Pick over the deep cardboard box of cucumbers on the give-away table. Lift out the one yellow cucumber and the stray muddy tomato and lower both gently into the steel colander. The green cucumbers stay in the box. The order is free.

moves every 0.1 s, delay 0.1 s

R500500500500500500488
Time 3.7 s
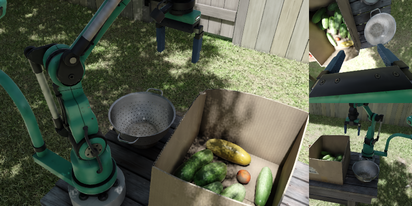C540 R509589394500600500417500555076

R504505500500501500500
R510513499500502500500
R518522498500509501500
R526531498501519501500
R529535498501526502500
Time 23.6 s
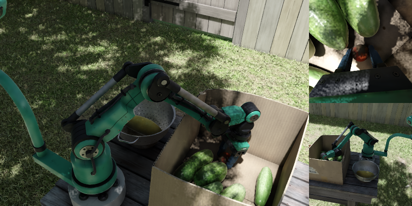C540 R546673389480598499468494594036

hold
R500500500
hold
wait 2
R502492500
R503481500
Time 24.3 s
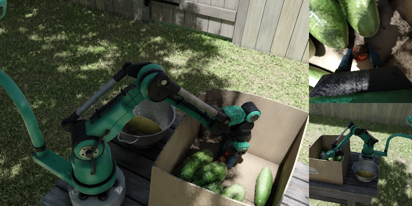C540 R546673389480598499468494594035

R501469500
R499459500
R494449500500499499500
R489444500501497499500
R485443501501494498500
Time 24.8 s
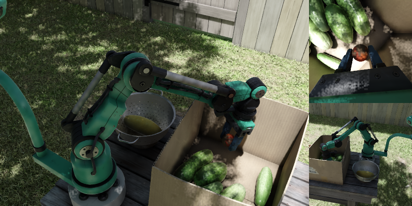C540 R545652389481598499467495594035

R483442503502492497500
R481443505502490497500
R477445507502490497500
R468452511502490497500
R460464516502489497500
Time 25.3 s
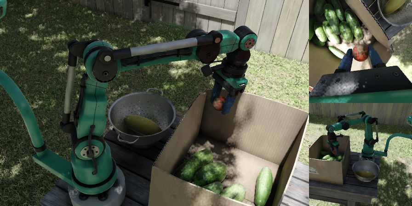C540 R534621391486599499452494587035

R452481519501489497500
R448499520501489497500
R449517518501489497500
R453531514501490497500
R457541511501490497500
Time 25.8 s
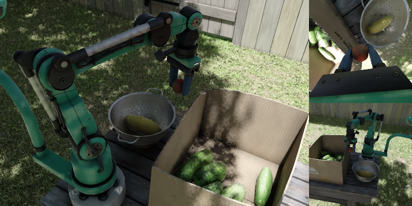C540 R509619401493600499435496576035

R460546508501490497500
R463547507501490497500
R464547506501491497500
R467548505501493498500
R471547505500495499500
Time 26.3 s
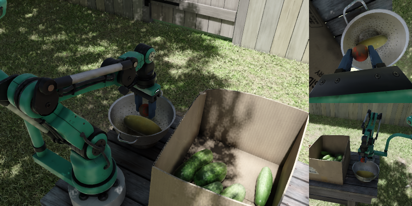C540 R488644406500600500422500563035

R479541503500497500500
R488533501
R494524501
R497517500
R499509500
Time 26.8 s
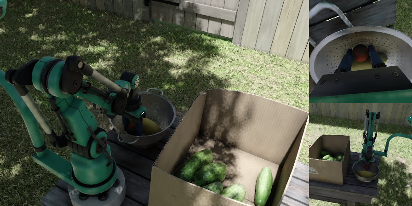C540 R480663407500600500420500560035

hold
hold
hold
R501501500
R501503501
R501505501
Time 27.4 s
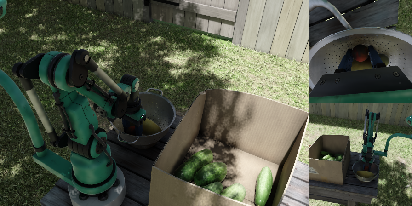C540 R480664407500600500420500560035

R501506501
R501506501
R500506501
R500505500
R501504500
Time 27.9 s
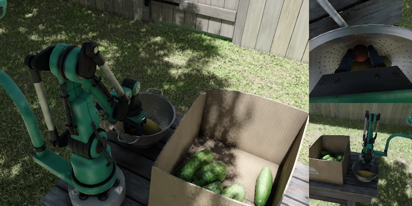C540 R480668407500600500420500560035

R501504501
R500503500
R500499500
hold
hold
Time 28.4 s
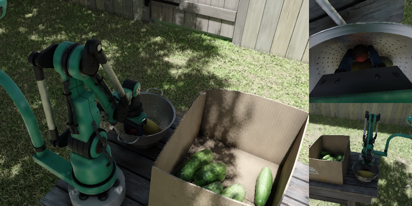C540 R481668408500600500420500560035

hold
R500500500
hold
R500500500500500500511
hold
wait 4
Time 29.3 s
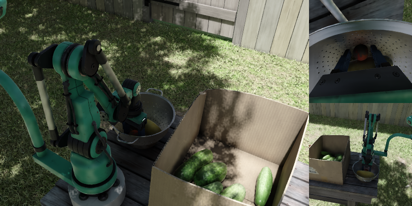C540 R481668408500600500420500560046

R500497500
R500488500
R500477500500500500530
R500467500
R500461500
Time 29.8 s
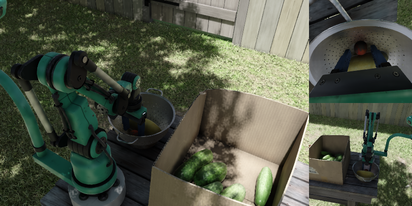C540 R481661408500600500420500560046

R500455500
R500451500
R499457500
R499469499
R500483500
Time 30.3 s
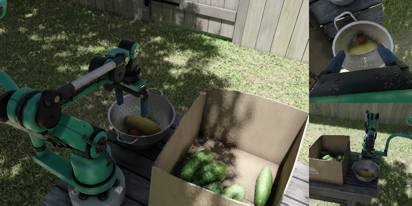C540 R480638408500600500420500560076

hold
R500499500
hold
hold
hold
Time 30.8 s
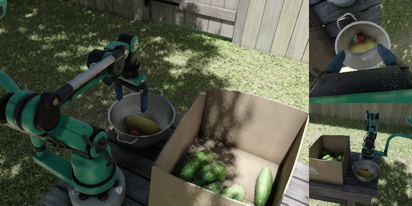C540 R480635407500600500420500560076

hold
hold
hold
hold
hold
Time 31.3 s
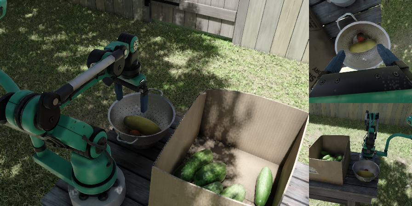C540 R480635408500600500420500560076

done
